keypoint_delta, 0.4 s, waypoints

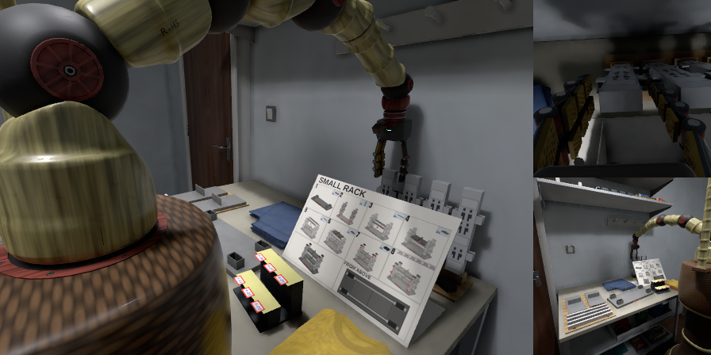R 414 239 856, 11 99 8, 58 0 -81, 66. Base. Camera 514, 0 29 96, 100 -1 0

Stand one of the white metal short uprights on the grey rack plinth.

R499502500522500471480501529 B500500500
